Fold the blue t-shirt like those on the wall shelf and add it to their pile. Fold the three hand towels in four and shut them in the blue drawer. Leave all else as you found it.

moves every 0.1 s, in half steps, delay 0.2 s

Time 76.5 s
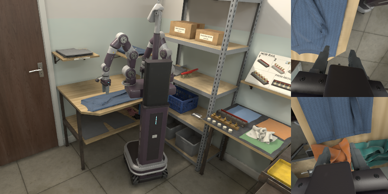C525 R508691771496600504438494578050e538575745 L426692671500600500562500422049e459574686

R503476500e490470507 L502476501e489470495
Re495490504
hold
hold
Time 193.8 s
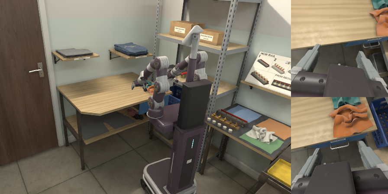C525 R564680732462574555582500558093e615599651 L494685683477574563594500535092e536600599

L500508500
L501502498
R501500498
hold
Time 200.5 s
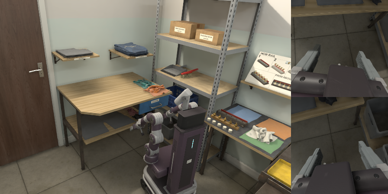C525 R564791732462574555582500558093e615711651 L494797683477574563594500535092e535712600

R501546498e500546500 L501544498e500546500
R501544498e500546500 L500546500e500546500
R500544500e500546500 L500544500e500546500
R500546500e500546500 L500544500e500546500
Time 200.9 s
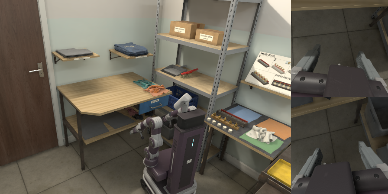C525 R564802732462574555582500557093e615720651 L494807683477574563594500535092e535722600

R500544500e500546500 L500544500e500546500
R500544500e500546500 L500546500e500546500
R500544500e500546500 L500544500e500544500
R500544500e500546500 L500544500e500544500
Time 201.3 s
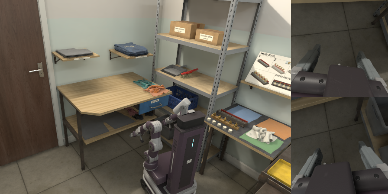C525 R564812732462574555582500558093e615730651 L494817683477574563594500535092e536732600

R500544500e501546498 L500544500e500546500
R500540500e501546498 L500542500e502546497
R501534498e503544495 L500534500e505544493
R501522498e503532495 L498522499e503530495
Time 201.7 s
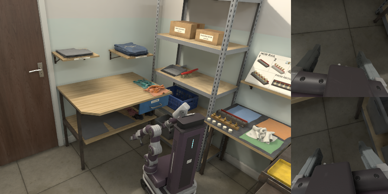C525 R564821732462574555582500557093e615740651 L494826683477574563594500535092e536741600

R500510500 Le501514498
L501502498
R500500500
hold
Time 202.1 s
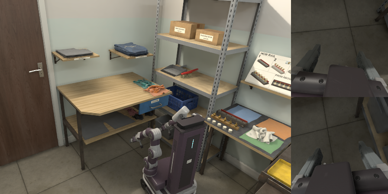C525 R564825732462574555582500557093e615744650 L494830683477574563594500535092e536745599

hold
B499500503
B497502512
B494504527
L500500500 B491505542
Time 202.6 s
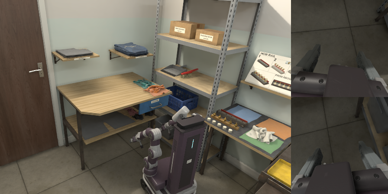C525 R563825732461574555581500558093e615744650 L494830683477574563594500535092e536745598

B488506554
B485508564
B484509571
B483509575
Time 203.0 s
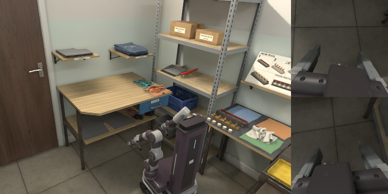C525 R548825724454574549573500568093e609744649 L486830666469574559588500547092e539745586

B483508576
B483508572
B485508565
B488507555
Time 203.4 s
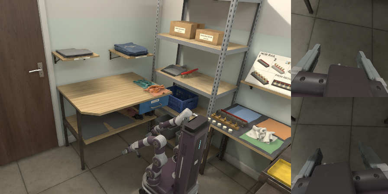C525 R526825706445574538557500582093e601744647 L477830636457574551576500565092e547745570

B490505543
B493503528
B497502513
hold
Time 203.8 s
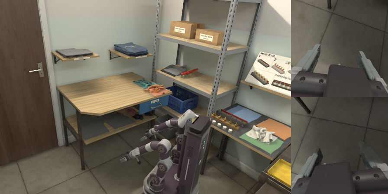C525 R513825691440574530544500590093e597744644 L476830615450574544566500576092e553745561

hold
hold
hold
R500500510507496497500
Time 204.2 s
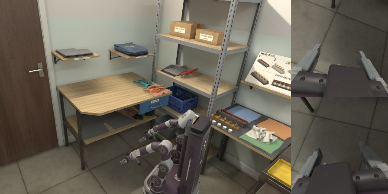C525 R512825690440574529543500590093e597744644 L475830613449574543565500576092e553745560

R498500523515492493500
R499500536522490486500
R497500545526488484500
R498500550529486484500
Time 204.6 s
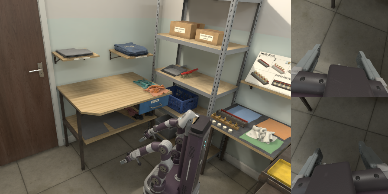C525 R512825694442575533538490592093e595744645 L475830613449574543565500576092e553745560

R500500552532486483500
R500498552532486483500
R500496552532486483500
R498496550532486483500
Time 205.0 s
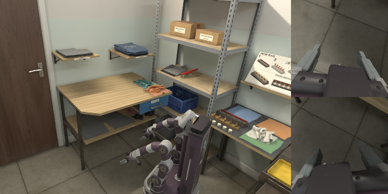C525 R511826704447573543525466591093e590745648 L475830613449574543565500576092e553745560

R498496550532486483500
R500496549532486483500
R500496549530486485500e486514512
R497496549532486483500
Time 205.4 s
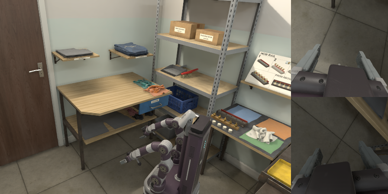C525 R510825714450569553510444582093e587749651 L475830613449574543565500576092e553745560

R497496549530486482500
R498494548530486482500e488516513
R497494545530484482500e484514516
R497494545528486481500
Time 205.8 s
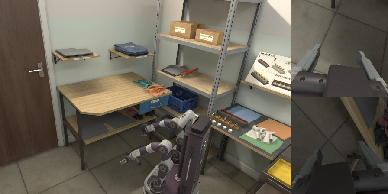C525 R510825725452563562494428569093e584752654 L475830613449574543565500576092e553745560

R497492545526486477500
R496492544525486476500
R494490543525488476500
R494488543526488474500
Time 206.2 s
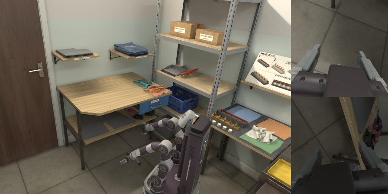C525 R509824734455558568474419552093e580753658 L475830613449574543565500576092e553745560

R495488541524486473500
R495488541523486475500
R495488541523488475500
R495490541526488474500
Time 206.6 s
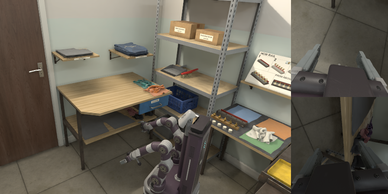C525 R507822743458554573454418534093e576754662 L475830613449574543565500576092e553745560

R494488543526488474500
R494488543523488475500
R495488541523486475500
R494488540524486473500
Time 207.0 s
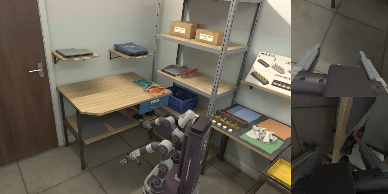C525 R506820752462549579436424516093e572756667 L475830613449574543565500576092e553745560

R494488540524488473500
R493488541525488476500
R494488540523486477500
R495490531518490481500
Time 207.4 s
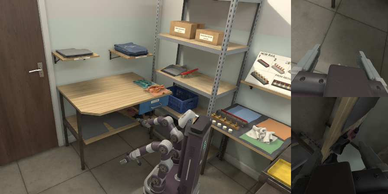C525 R505818761463542583422437497093e569759671 L475830613449574543565500576092e553745560

R498492520513494485500
R499494509507496493500
R500496503
hold
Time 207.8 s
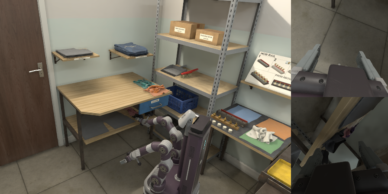C525 R504817766462538584416447486093e568761674 L475830613449574543565500576092e553745560

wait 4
R498496499
hold
hold
hold
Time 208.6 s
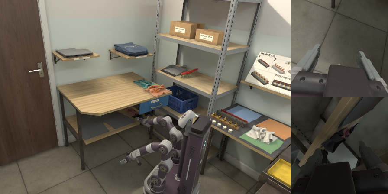C525 R504817766462538584416447486093e568761674 L475830613449574543565500576092e553745560

R498498513505498493500
R496496529508496486500
R495494545511494478500
R493492554513492472500
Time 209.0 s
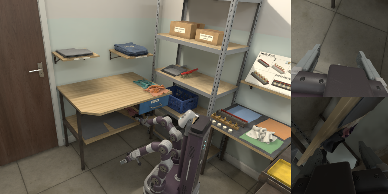C525 R503817769463537585414452483093e566762676 L475830613449574543565500576092e553745560

R491492560515490469500
R490492562517490470500
R490492562517490470500
R489490561517492470500
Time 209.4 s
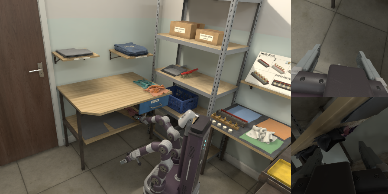C525 R501816781465537586407473474093e563766684 L475830613449574543565500576092e553745560

R487490562514492473500
R484492560512492479500
R480494559509492487500
R477494560506492492500
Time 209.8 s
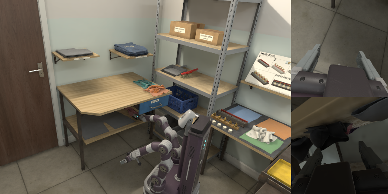C525 R499815794467535588406494467093e559773692 L475830613449574543565500576092e553745560

R474494560503492495500
R473492559502494497500
R478494548503496500500
R482494532503496500500
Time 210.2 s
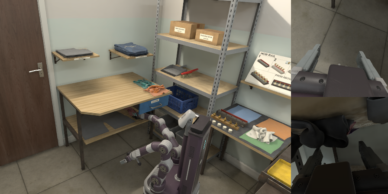C525 R494815807465535587407500462093e555786701 L475830613449574543565500576092e553745560

R491494516503496500500
R497496505
hold
R498496499
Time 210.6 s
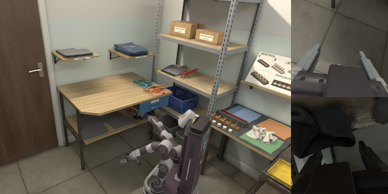C525 R492815811463535586408501460093e553795705 L475830613449574543565500576092e553745560

hold
B501500500
B507497501
B519491501
B533484500
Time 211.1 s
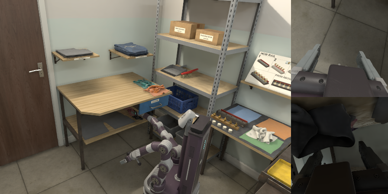C525 R491814812463534586408500460093e552796706 L475830614449574543565500576092e553745561

B545479500
B552476500
B554475501
B551476501
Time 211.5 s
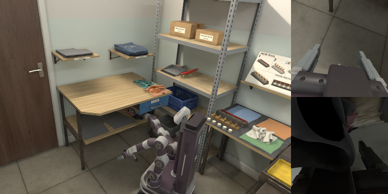C525 R480814827463534586408500460093e542796721 L464830630449574543564500576092e542745577

B546478500
B536483500
B522489500
hold
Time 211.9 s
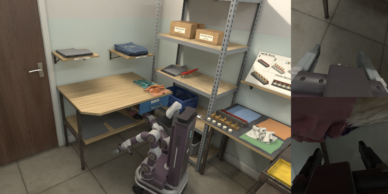C525 R468815845463534586408500460093e530795739 L453830648449575543564500577092e531745595

hold
hold
hold
hold
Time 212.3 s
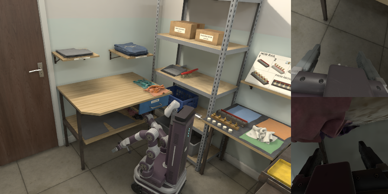C525 R467814847463534586408500460093e529795741 L452830649449574543564500577092e530745597

hold
L485486487502494501500
L467472477502486501500
L450456464500480503500
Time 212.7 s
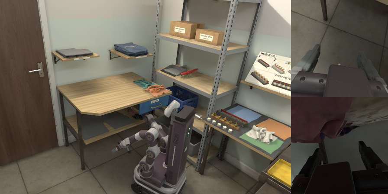C525 R467814847463534586408500460093e529796741 L450828648447574542562500578092e530745597

L438448456502476504500
L430442450502472504500
L431442448502470504500
L430440447501470506500
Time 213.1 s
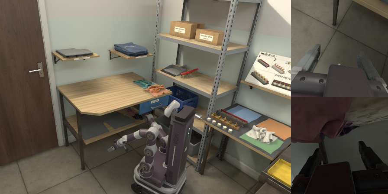C525 R467814847463534586408500460093e529796741 L439819640441573535550499586092e530743598

L430440447501470506500
L431440446503472507500
L434438445501474508500
L439434444502476511500
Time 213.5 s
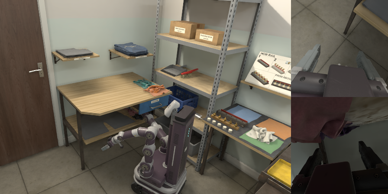C525 R467814847463534586408500460093e529795741 L425807630433571523532499595092e527743599

L442430444502478514500
L446428442500482517500
L447430443500484517500
L449426441502484518500
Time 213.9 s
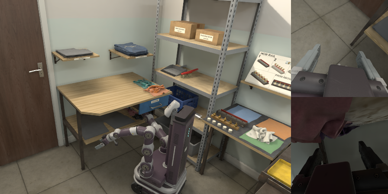C525 R467814847463534586408500460093e529795741 L412793618425564513517500598092e524743600

L449426441502484518500
L450426442500484517500
L450428442500484517500
L450426442500484520500
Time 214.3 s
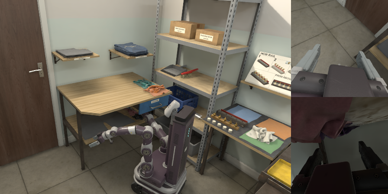C525 R467814847463534586408500460093e529795741 L402779606417555505507501600092e520743600

L450426442500484520500
L450426442502484518500
L452428443502484518500
L462440453501488516500
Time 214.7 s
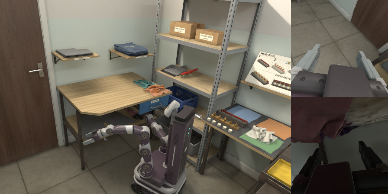C525 R467814847463534586408500460093e529795741 L391764594411545496496501600092e513744600

L475458470500492510500
L487476483500494507500
hold
hold
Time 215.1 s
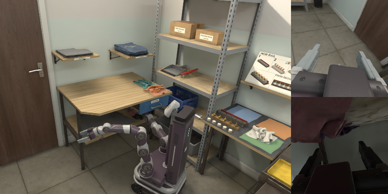C525 R467814847463534586408501460093e529795741 L385755587408538490489500599092e507745599

L501498498
hold
B495502500
B486506500
B474511499
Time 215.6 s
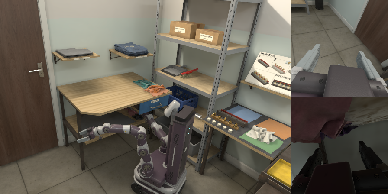C525 R467814847463534586408501460093e530795740 L385755587408537489488500599092e508745598

B465516499
B456520498
B449522498
B443525498
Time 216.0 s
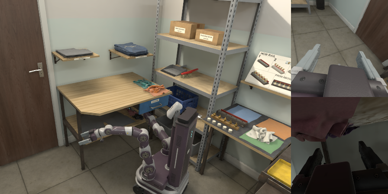C525 R475814837463534586408500460093e538795728 L393755577408537489489500599092e516745586

B440526498
B437528498
B437527498
B440526498
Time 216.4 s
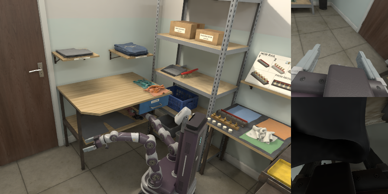C525 R491814816463534587408501461093e554795706 L407755557408537490489500599092e531745564

B444524498
B449522499
B456519499
B466515499
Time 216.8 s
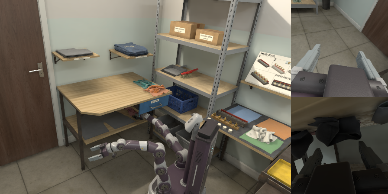C525 R508814794464534587408501461093e570796684 L422755535408537491490500599092e546745542

B476511499
B486507500
hold
hold
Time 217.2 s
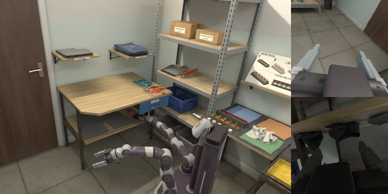C525 R516814782464534587408501462093e576796674 L430755523408537491490500600092e552745532

hold
hold
hold
hold
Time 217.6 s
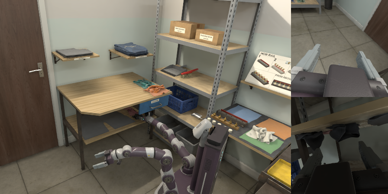C525 R516814781464534587408501462093e577796674 L430755523408537491490500600092e552745532

R514498483498502503500
R528500464495506507500
R541498443493506507500
R546504429489508509500
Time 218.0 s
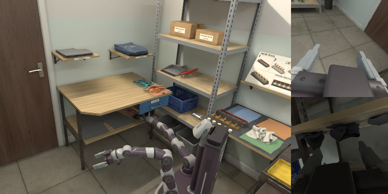C525 R518814779464534587407499463093e579787671 L430755523408537491490500600092e552745532

R551504421487508511500
R555506419486510512500
R557502423485510514500
R558494426484512516500
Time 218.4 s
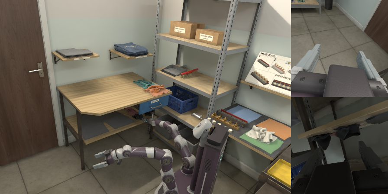C525 R527815765466538586406490468093e586769660 L430755523408537491490500599092e552745532

R559488431479514519500
R557480435475514521500
R556478439474514523500
R554474438475514524500
